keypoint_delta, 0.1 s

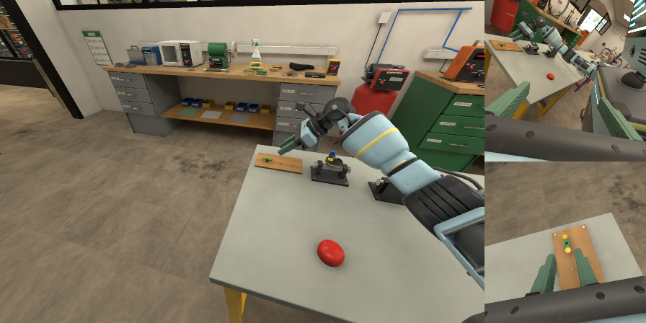R 145 350 527, -65 73 19, 29 1 96, 30. L -267 117 81, 94 24 23, 31 -38 -87, 110. Base. Camera 432, 0 61 79, 100 0 0

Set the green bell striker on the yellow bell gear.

R467518515500499496498499496 L500500500 B500500500
